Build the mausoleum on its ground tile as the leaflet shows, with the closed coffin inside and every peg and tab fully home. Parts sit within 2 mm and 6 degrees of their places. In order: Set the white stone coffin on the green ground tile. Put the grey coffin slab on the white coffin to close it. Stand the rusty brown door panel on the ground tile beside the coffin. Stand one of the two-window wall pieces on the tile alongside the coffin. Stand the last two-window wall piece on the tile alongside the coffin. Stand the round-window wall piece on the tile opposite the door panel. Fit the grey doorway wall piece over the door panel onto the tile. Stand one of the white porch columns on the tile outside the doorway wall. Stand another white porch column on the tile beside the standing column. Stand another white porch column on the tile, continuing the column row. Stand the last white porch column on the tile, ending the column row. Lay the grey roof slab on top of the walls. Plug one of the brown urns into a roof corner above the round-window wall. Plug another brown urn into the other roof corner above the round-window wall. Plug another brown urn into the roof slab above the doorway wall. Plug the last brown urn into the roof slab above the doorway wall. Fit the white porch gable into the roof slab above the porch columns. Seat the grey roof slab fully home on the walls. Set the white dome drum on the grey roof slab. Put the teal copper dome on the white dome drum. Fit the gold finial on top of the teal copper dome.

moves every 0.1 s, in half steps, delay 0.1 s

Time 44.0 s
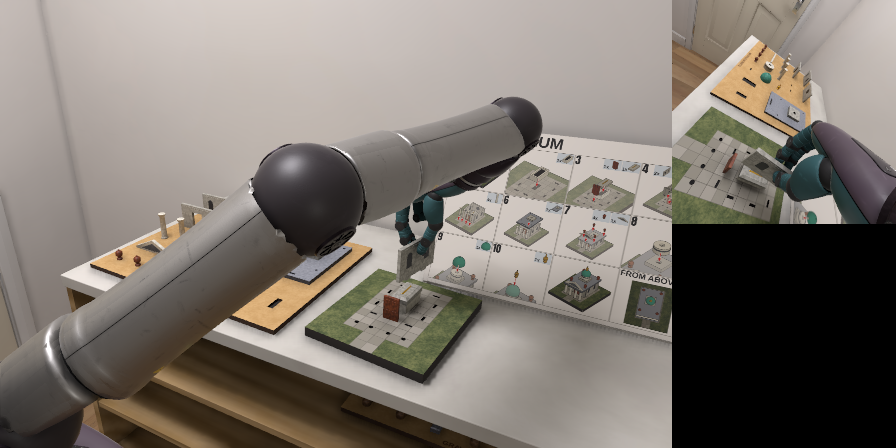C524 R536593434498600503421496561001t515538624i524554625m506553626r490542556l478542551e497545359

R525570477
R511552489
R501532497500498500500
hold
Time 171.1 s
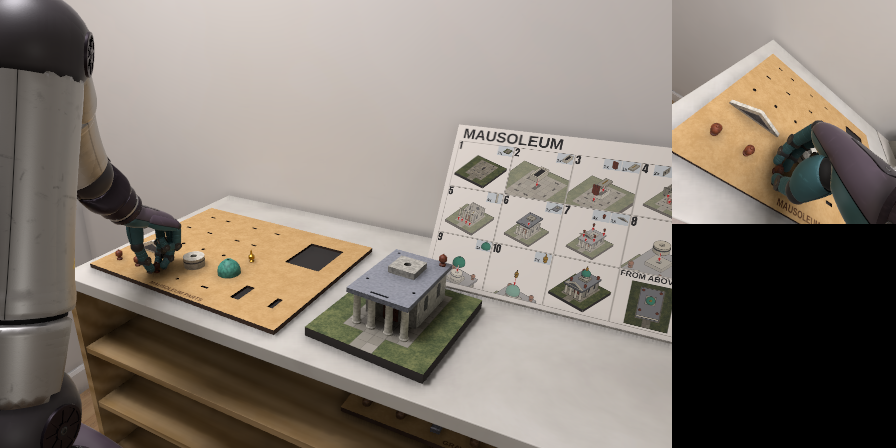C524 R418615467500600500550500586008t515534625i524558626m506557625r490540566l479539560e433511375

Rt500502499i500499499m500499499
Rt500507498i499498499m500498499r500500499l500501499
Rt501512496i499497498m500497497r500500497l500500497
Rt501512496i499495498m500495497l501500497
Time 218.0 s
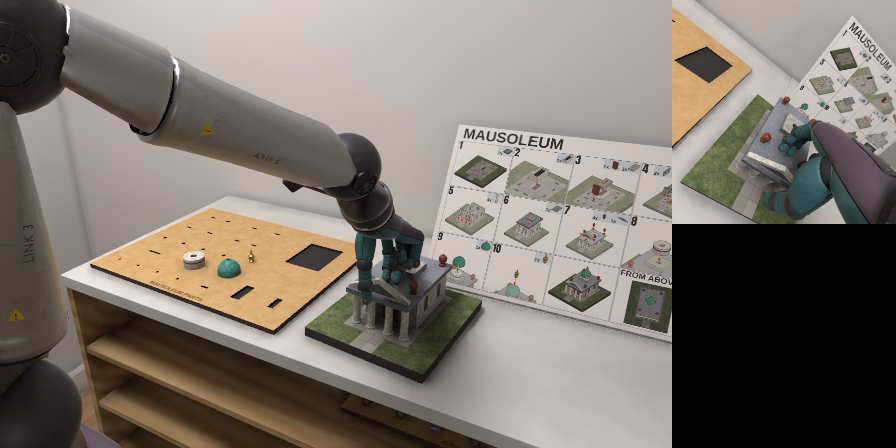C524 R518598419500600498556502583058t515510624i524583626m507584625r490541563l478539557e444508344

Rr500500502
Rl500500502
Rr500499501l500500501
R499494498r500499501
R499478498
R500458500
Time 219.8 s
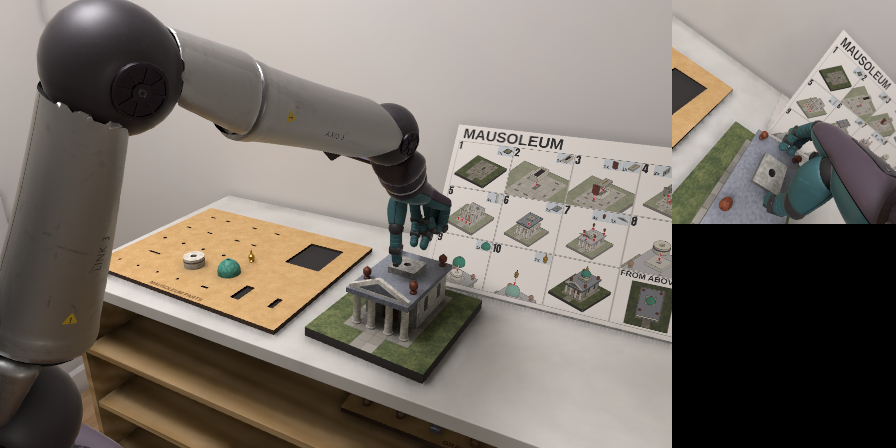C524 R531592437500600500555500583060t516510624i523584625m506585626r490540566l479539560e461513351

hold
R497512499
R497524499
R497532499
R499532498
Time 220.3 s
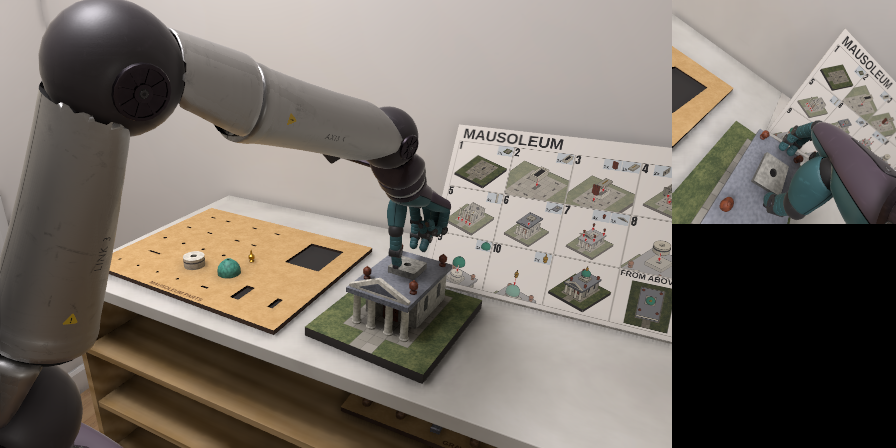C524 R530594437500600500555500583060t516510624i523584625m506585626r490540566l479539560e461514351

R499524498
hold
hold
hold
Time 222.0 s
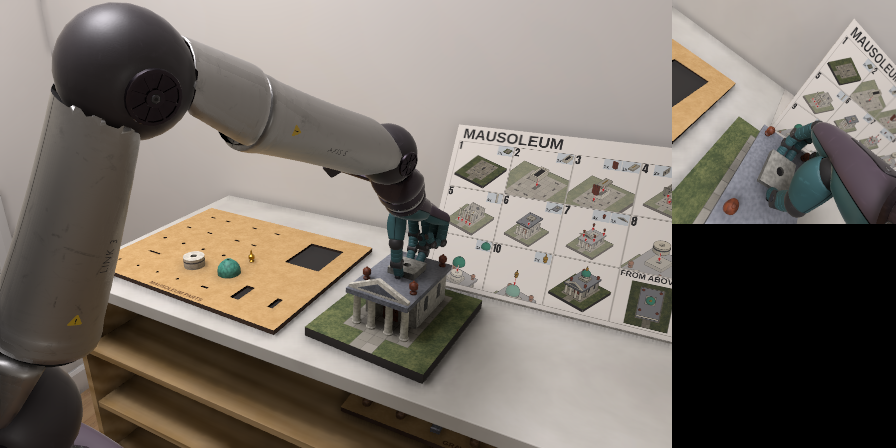C524 R531598437500600500555500583042t515517624i524574625m506574625r490540565l478539558e463514351

Rt501518497i499490498m500491498r500500497l501501497
R497494499r500500497
R499490498r500500497l500500498
R499486498r500500497l500500498
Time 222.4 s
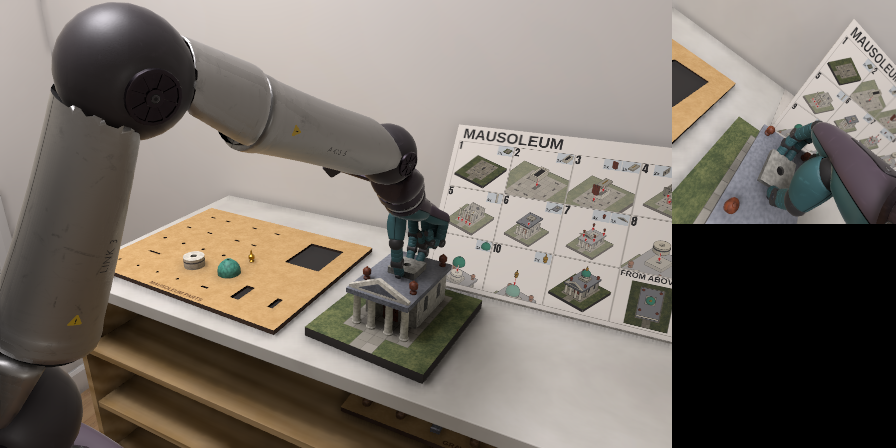C524 R530598437500600500555500583041t515518624i524574625m507574625r490540561l479540555e463514351

R499484498
R499484498r500501498l500501498
R499486498
hold
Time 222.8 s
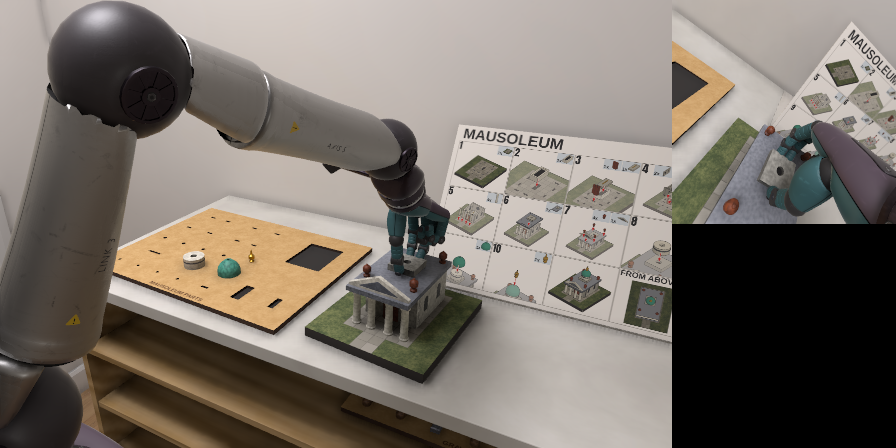C524 R530596437500600500555500583041t515518624i524574625m507574625r490540558l479540553e462514351

Rt502518496r499501499l500501499
hold
R497496499
Rr500501499
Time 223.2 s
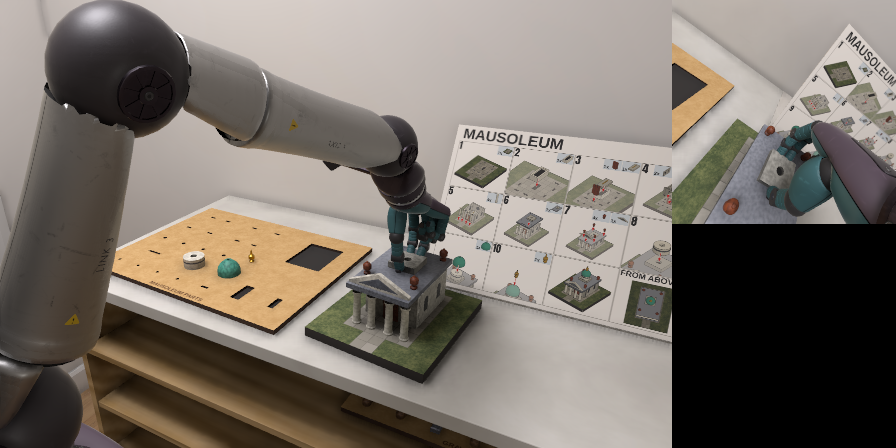C524 R531596437500600500555500583041t515518624i524574625m507574625r490542557l478541552e462514351

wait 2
R502500499
R503502501
R504504500
R503504501
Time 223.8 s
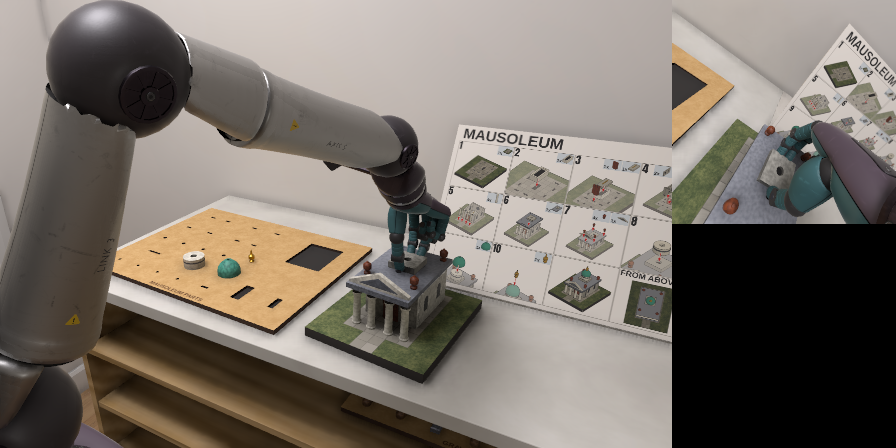C524 R531596437500600500555500583041t515518624i524574625m507574625r490542556l478542551e462514351

R500504500
R499504498
R499506498
R499506498
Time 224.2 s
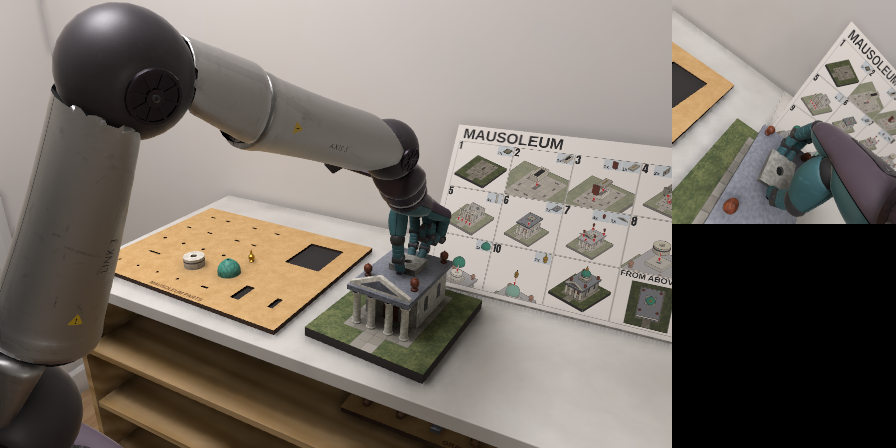C524 R531597438500600500555500583041t515518624i524574625m507574625r490542556l478542551e463514351

R499506498
R499504498
R499502498
hold
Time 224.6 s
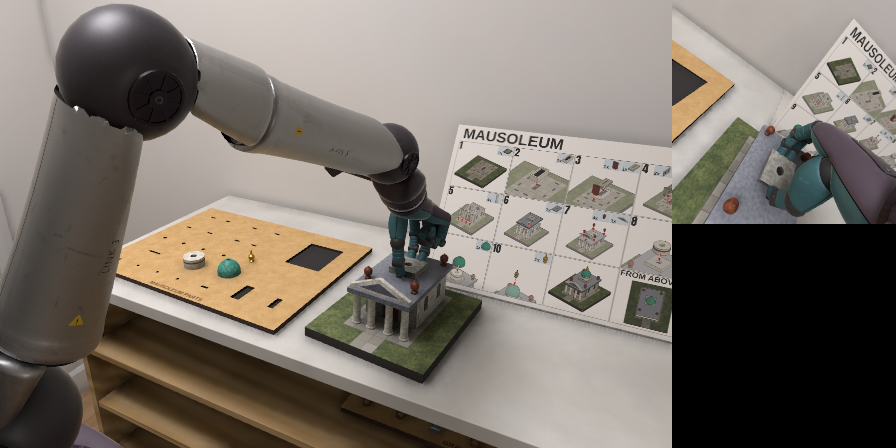C524 R531598438500600500555500583041t515518624i524574625m507574625r490542556l478542551e463514351

hold
Rt501509499i500495499m500496499
R499496498t500501500i500500501m500500501
R497494499t500498500i500502500m500502500
R497488499t500496500i500504500m500504500
R497476499t500491499i500510499m500510499r500499502l500499501
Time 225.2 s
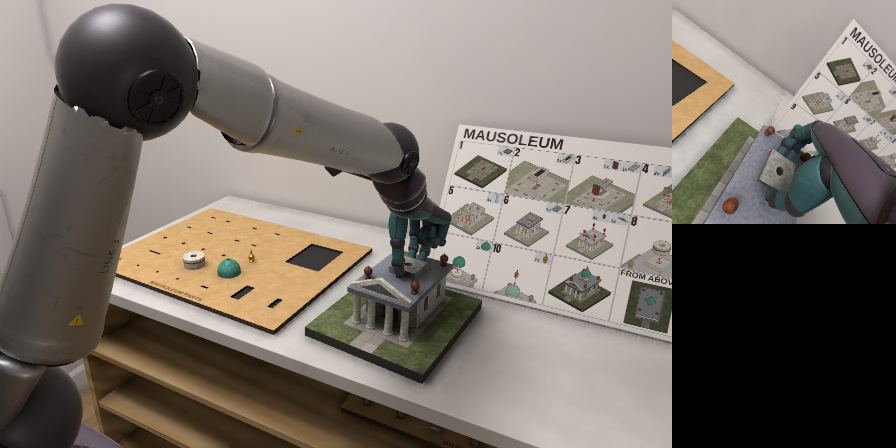C524 R531598437500600500555500583045t515516624i524576626m507576626r490542556l478542551e463514352

R494460500t500493500r500497503l500499504
R477456507t500496500i500505500r500499506l500499503
R454460515m500501500r500499504l501499505
R423476528500498500500t500501500l501499504
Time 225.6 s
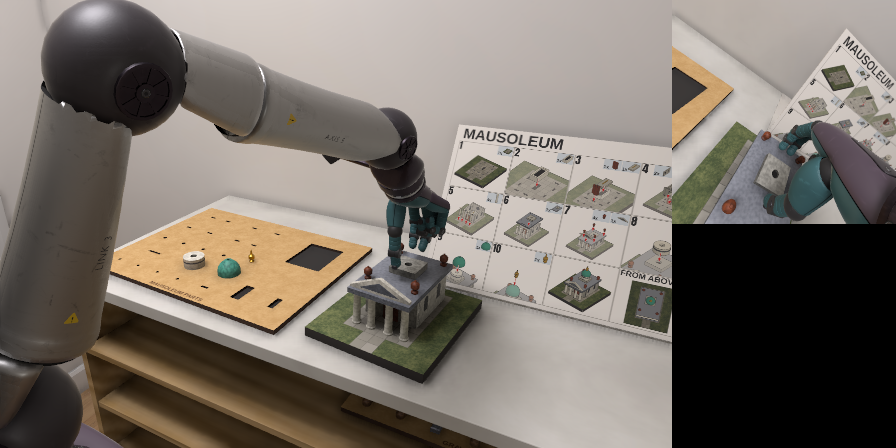C524 R530593438500600500555500583061t515508624i524585625m507585625r490540561l478540555e461513351

R397492538r500500502l501499504
R378506546r500500502l500500502
R369512550500498500500r500500502l500500501
R367516549r500500502
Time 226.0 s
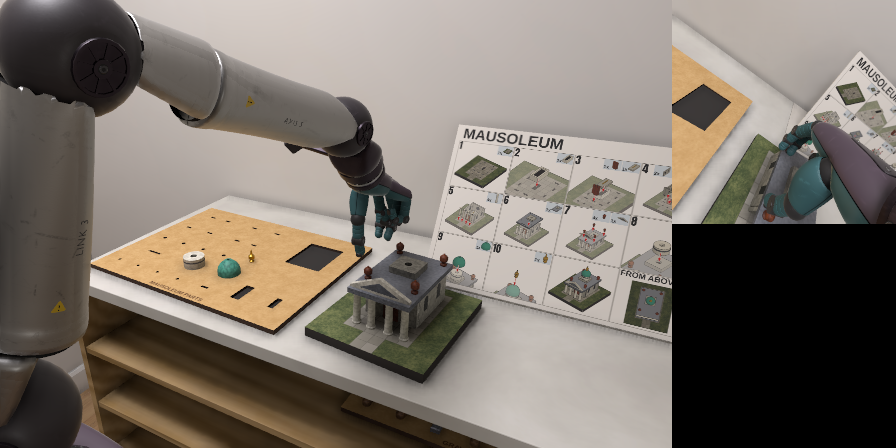C524 R511592445500600500555500584060t515509624i524584625m507584625r490540564l478539559e450510353

R367516549500496500500r500500502
R367518549
R367518549
R365518550501498502500e475496513
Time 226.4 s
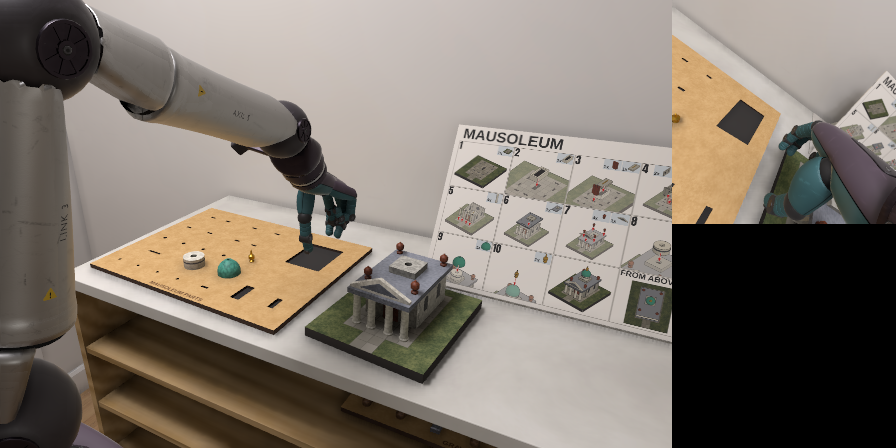C524 R493594452500600500553500584060t515509624i524584625m507584625r490540566l479539559e444508354

R367518549
R367516549501498502500
R367518549500496500500
R365518551
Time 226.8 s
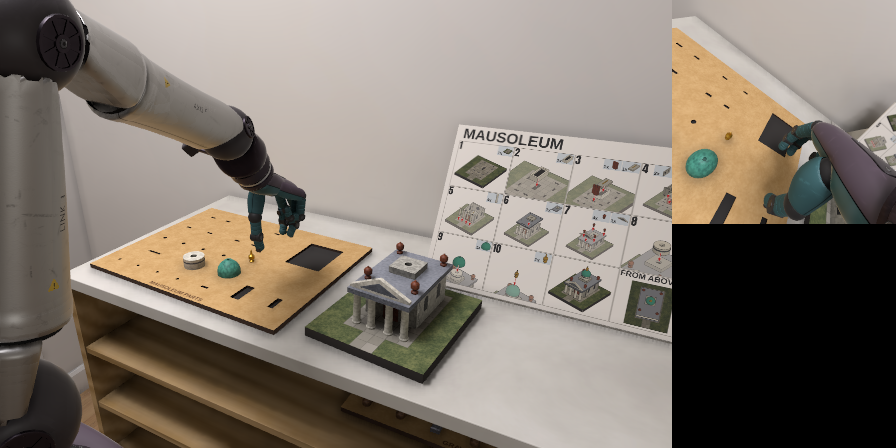C524 R469597461500600500552500585060t515509624i524584625m507584625r490540566l479539559e439508358

R367518551
R367518551
R368518548503498501500
R379528543
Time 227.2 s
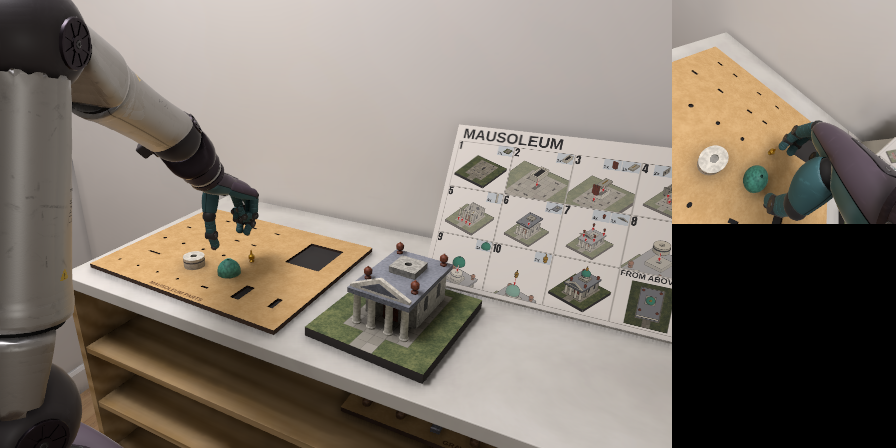C524 R448601469500600499551500586060t515509624i524584625m507584625r490540566l479539559e438509365

R394536537
R426542526500498500500
R455542517
R481530506
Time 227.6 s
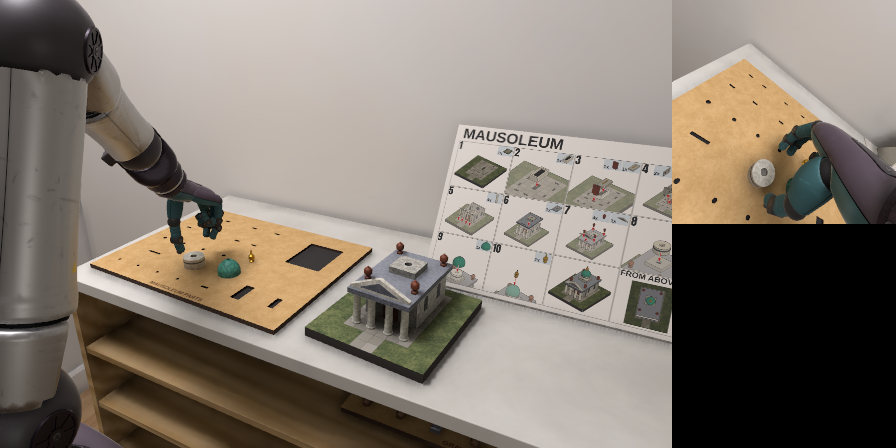C524 R434607474500600500550500586060t515509624i524584625m507584625r490540566l479539559e437511373

hold
hold
hold
R501500497
hold
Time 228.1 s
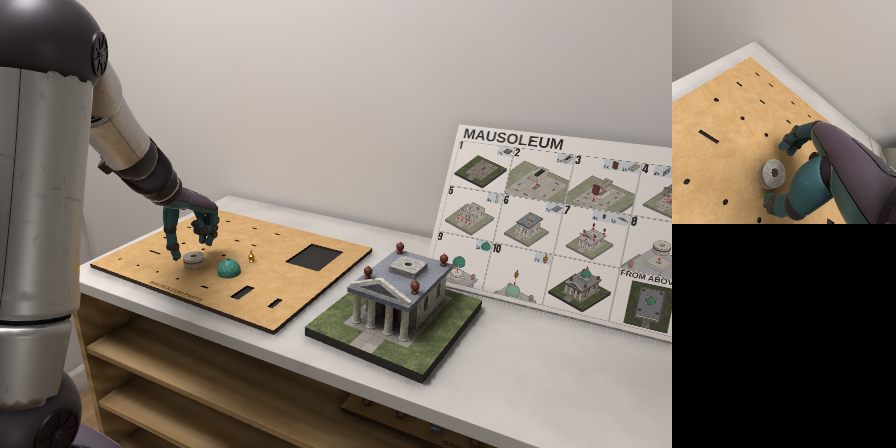C524 R433609474500600500550500586060t515509624i524584625m507584625r490540566l479539559e436511374

hold
hold
R503498497
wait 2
R502510495t500503500i500499500m499499500
R504522494t500508500i499496500m499496500r500501499l500500499
R502532495t500503500i500499500m500499500r500501500l501500500
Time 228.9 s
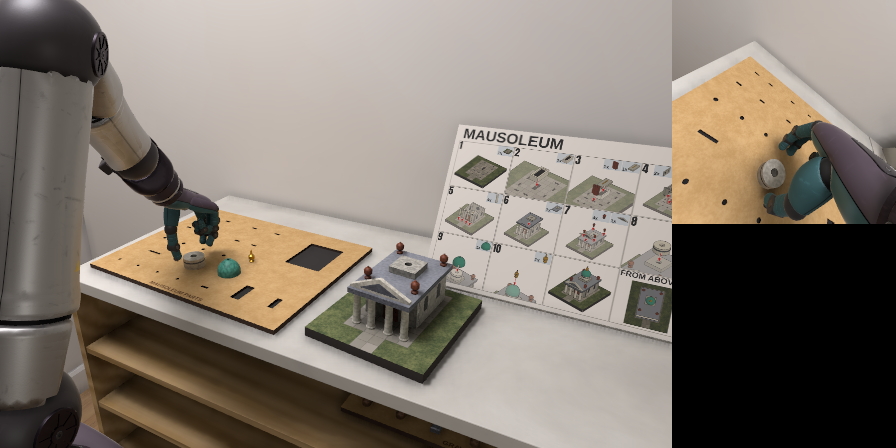C524 R434609474500600500550500586059t515510624i524584625m507584625r490540566l479539559e437511375

R502532495t500508500i500496500m500496500r500500499l501500499e509508516
R500524496t500498500i500499500m500499500r500500501l500500501e507506512
hold
Rm500501500
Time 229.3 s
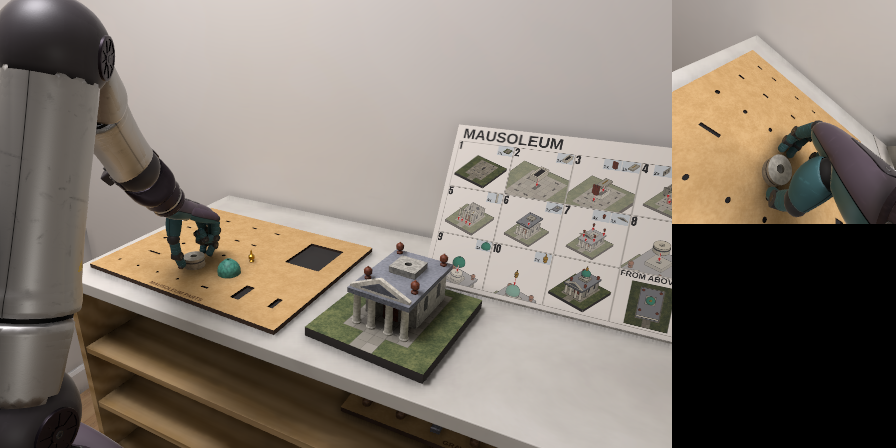C524 R434615474500600500550500586050t515515624i524581625m506581625r490540566l479539559e437513377

hold
hold
Rt500505500i500495500m500495500
hold
Rt500505500i500495500m500495500
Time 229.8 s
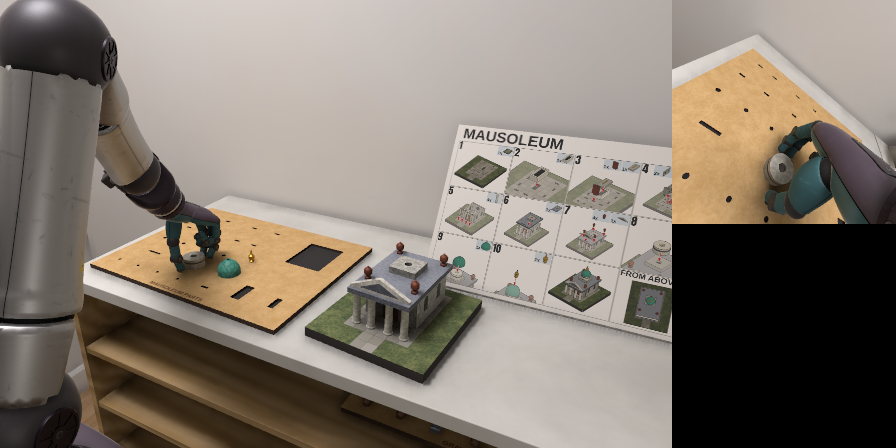C524 R434615474500600500550500586048t515515624i524578626m506579625r490541566l478539560e437513377

Rt500504500i500495500m500495500
Rt500504500i500495500m500495500
Rt500504500i500495500m500495500
Rt500504500i500499500m500495500
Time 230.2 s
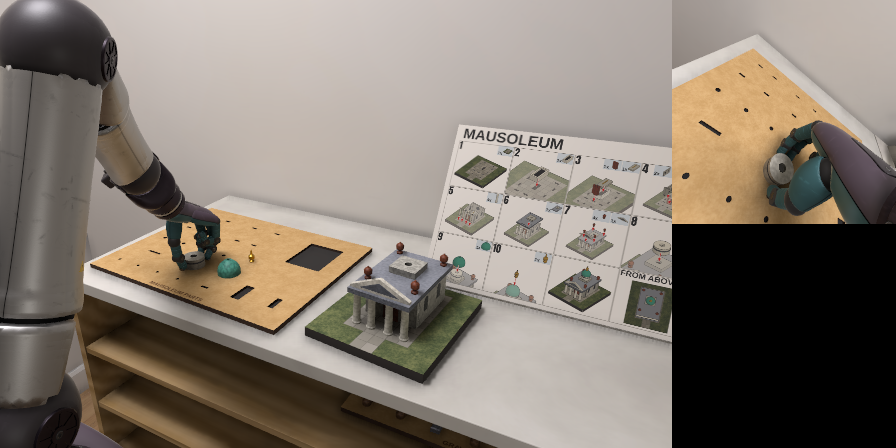C524 R434615474500600500550500586039t515519624i524573626m506573625r490541566l478539560e437513377

Rt500504500m501500500
Rt500502499i500497499m500498499
Rt500507499i499493499m500496499r500500498l501500498
Rt500509498m499494498r500500497
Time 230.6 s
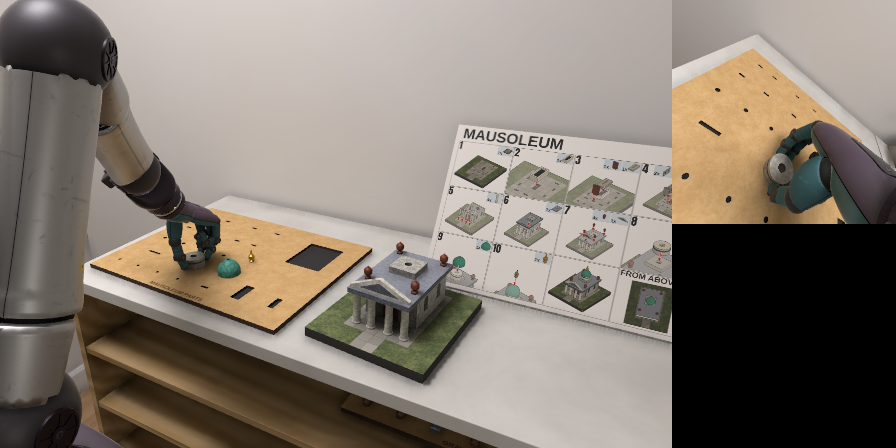C524 R434615474500600500550500586035t515522624i524573626m507572626r490541566l478539560e437513377

Ri499493499r500500497l501500497
R501492497r500500497
R501484497r500500497l500500498
R504466498t501509499i500493499m500495499r500500497l500500498
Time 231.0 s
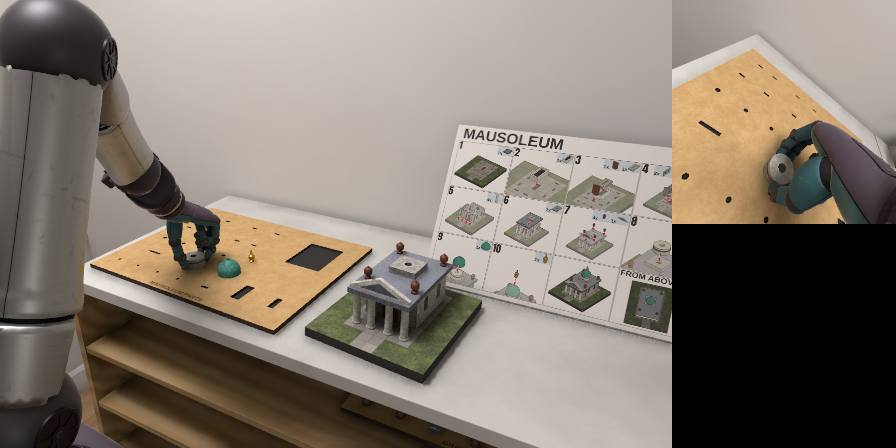C524 R434615474500600500550500586033t515523624i523572626m506571625r490540563l479539557e437513377

R510448498t501508499r500500497l500500498
R529436497
R556440494t501510498r500501497l500501498
R589454489500502500500
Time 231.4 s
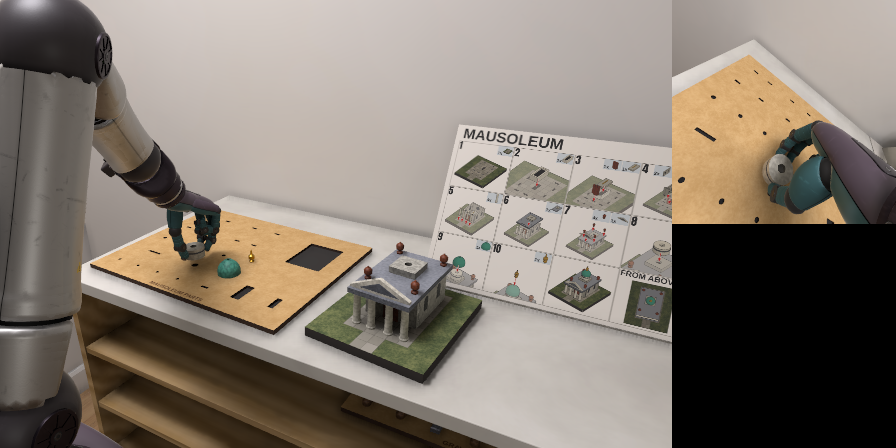C524 R435609474500600500550500586033t515522624i524570626m506570625r490540559l479539554e438511374

R617472484
R635486475r499501498l500501498
R643494464500502500500
R644496455502504499500
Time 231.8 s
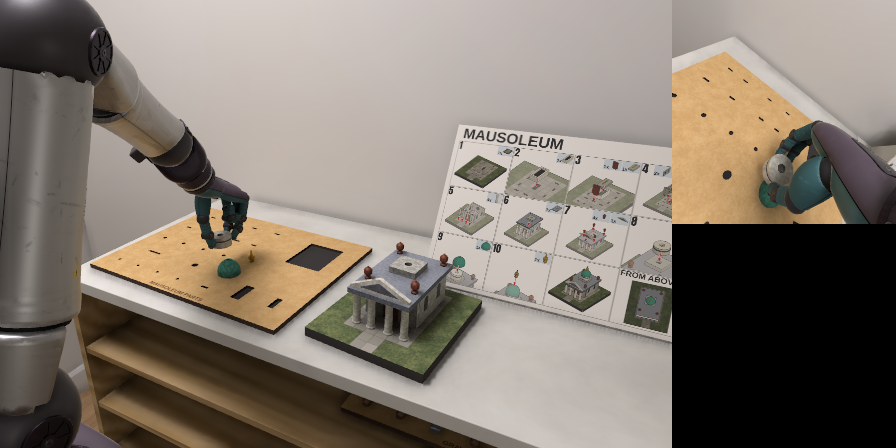C524 R451603472500600500551500586033t515522624i524571626m506570625r490541557l479541552e440510369

R643498447
R641496444502504499500t501511498r500501500l500501500e537502465
R640492442t500510498
R637484439
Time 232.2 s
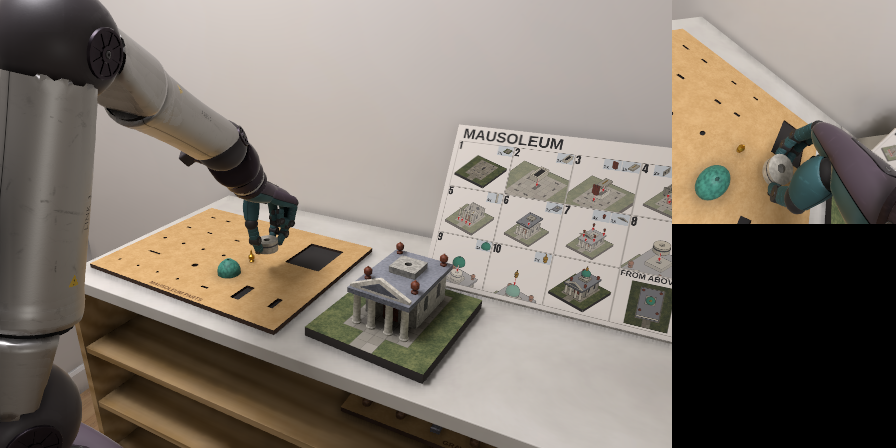C524 R476603465500600500553500585033t515522624i524571626m506570625r490542556l478542551e447510362

R636474437500502500500
R631466435
R628456432500504500500
R625452431
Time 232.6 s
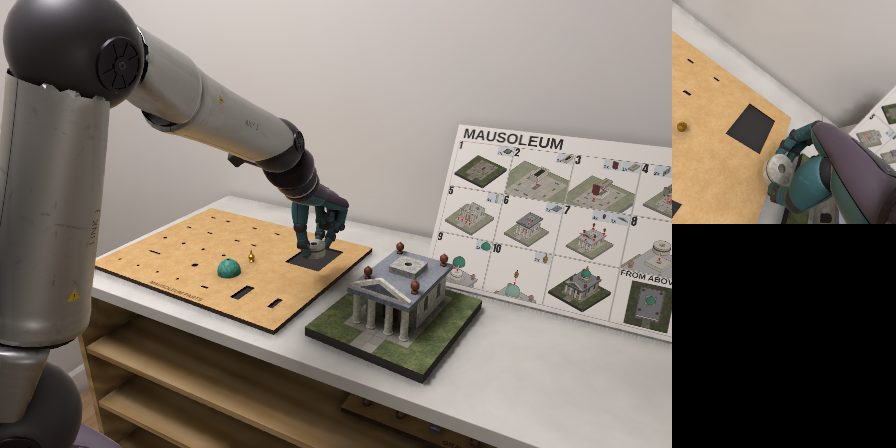C524 R495600457500600500553500585033t515522624i524571626m506570625r490543556l478542551e452511358

R622446430
R621444431502502499500e537510459
R617444432e538512461
R603458440e539514469
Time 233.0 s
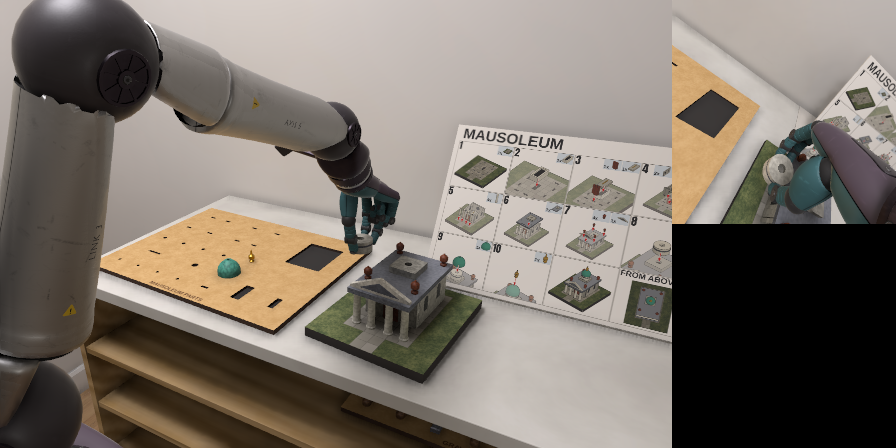C524 R515592446500600500555500584033t515522624i524571626m506570625r490543556l478542551e456512351

R583476450500502500500e536516477
R557502465
R534522477
R515528489
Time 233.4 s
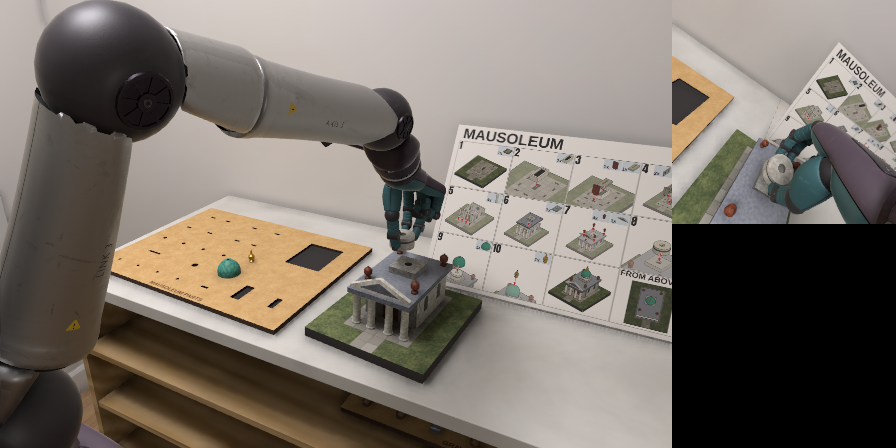C524 R529588438500600501555499583033t515522624i524571626m506570625r490543556l478542551e462514347

R504520494
R499510498t502510498i499494498
hold
hold
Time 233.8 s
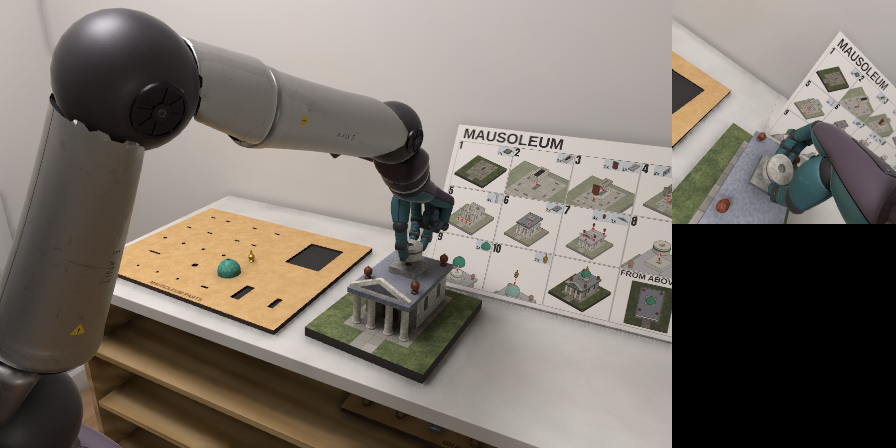C524 R532591437500600501556500583033t515522624i524570626m506570625r490543556l478542551e464515347

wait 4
R497498499
hold
Rt500509498i499494499m501496499
R497500499
hold
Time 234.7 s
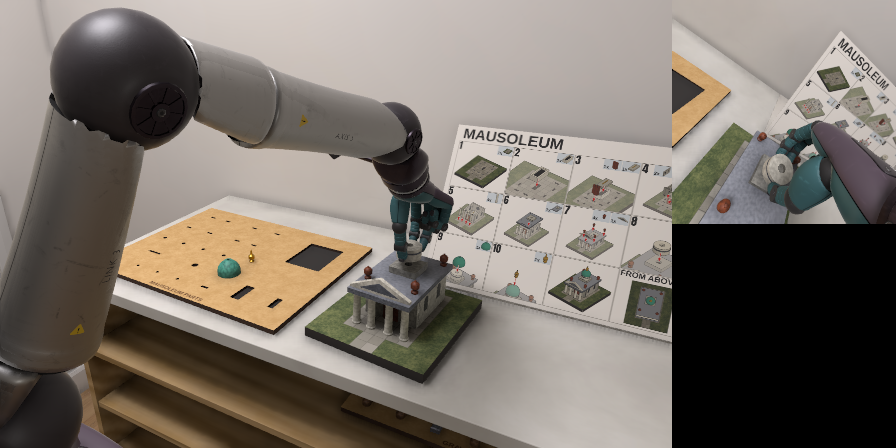C524 R531591437500600501556500583033t516522624i524571625m506570625r490543556l478542551e464515347

hold
hold
R498502496
R500504496
R500508496
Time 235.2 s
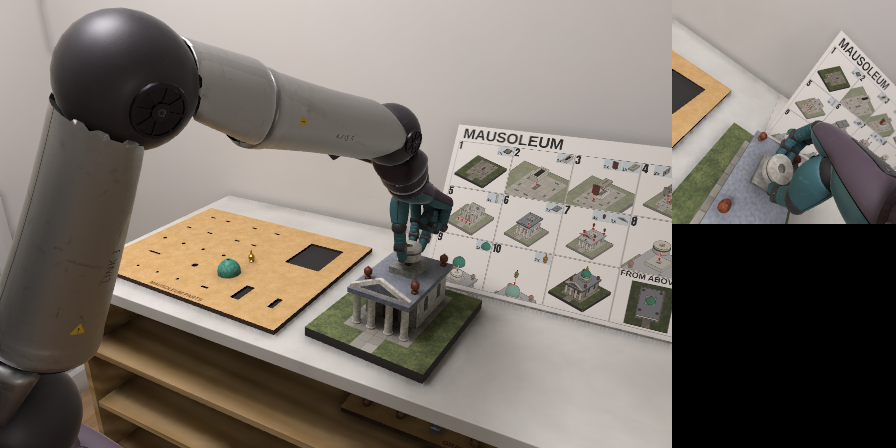C524 R531592437500600501556500583033t516522624i524571625m507570625r490543556l478542551e464515347

R500508496
R498508496
R499506498
R497506499
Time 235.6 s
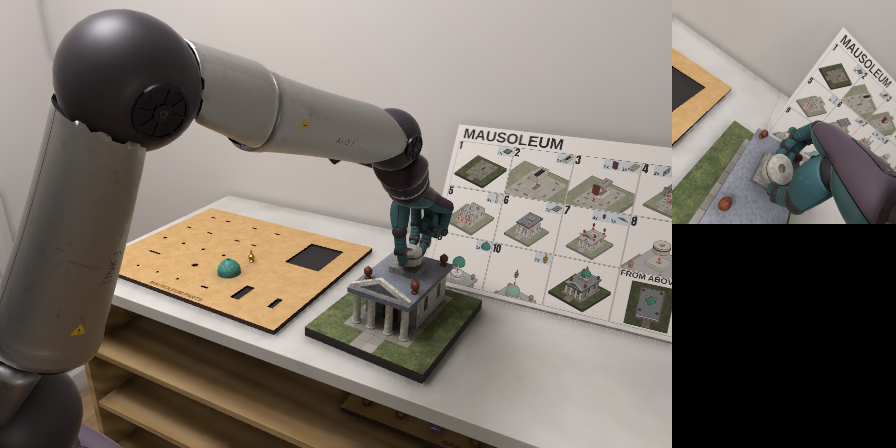C524 R531593437500600501556500583033t516522624i524571625m507570625r490543556l478542551e465515347

R497506499
R497506499
R499506498
hold
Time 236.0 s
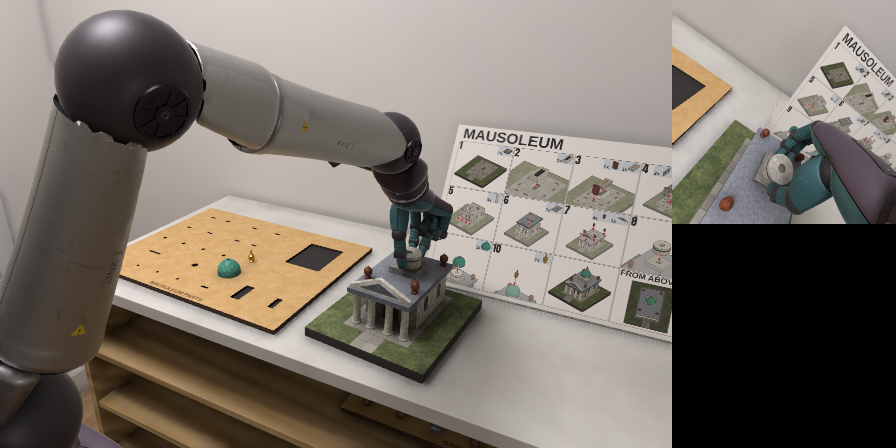C524 R531595437500600501556500583033t516522624i524571625m507570625r490543556l478542551e465515347

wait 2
Rt500505499i500497499m500498499
Rt500501500i500501500m500500501
Rt500498500i500502500m500502500
Rt500496500i500504500m500504500
Rt500489500i500510500m500512499r500499502l500499501
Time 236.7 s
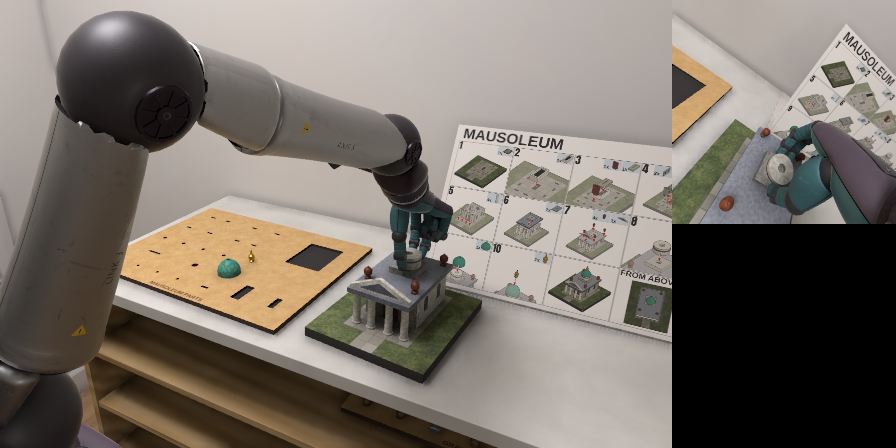C524 R531595437500600501556500583038t516520624i524573625m507572625r490543556l478542551e465516347

Rt500491500r500497503l501498505
Rt500495500r500498506l500499503
Rr500499504l501499505
Rl501499504
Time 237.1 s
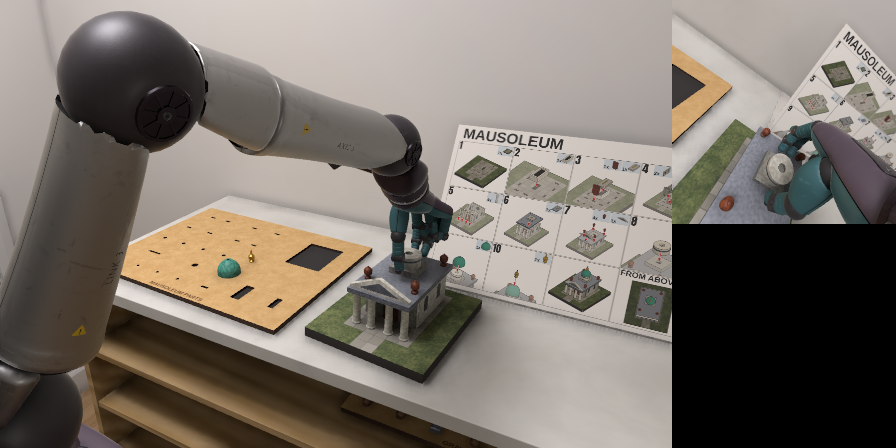C524 R531595437500600501556500583056t515511624i524582625m507582625r490540561l478541555e465516347

Rr500500502
Rr500500502l500499502
R497496499r500500502
R497486499r500500502
R497466499r500500502
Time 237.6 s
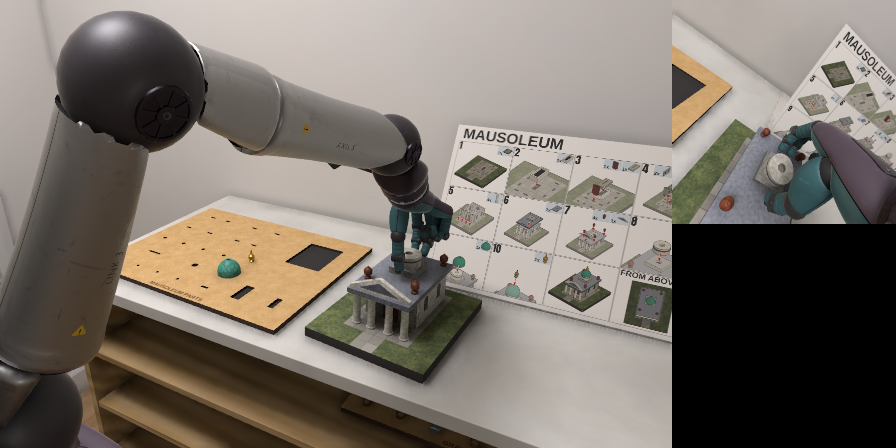C524 R531595437500600501556500583056t515511624i524582625m507583625r490540564l478539559e465515347

R490452502
R475448508
R447460518
R415480531498498501500
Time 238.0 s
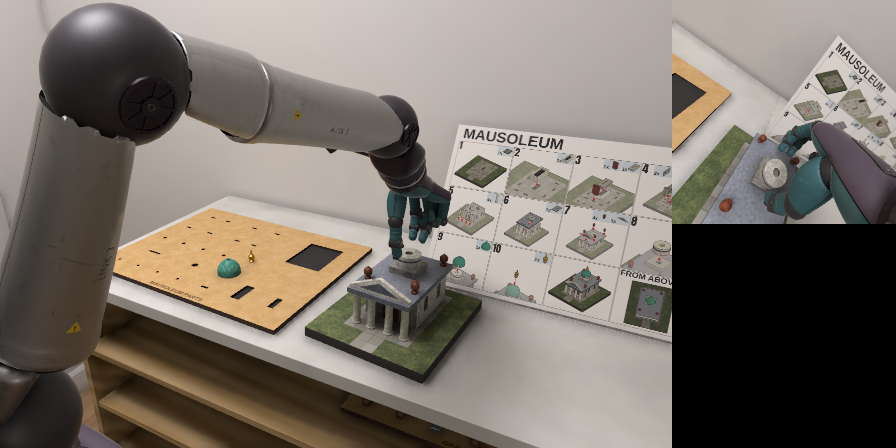C524 R528588438500600501556499583056t515511624i524582625m507583625r490540566l478539559e461514347

R389502542
R371516549500496500500
R363524550
R359526552500496500500
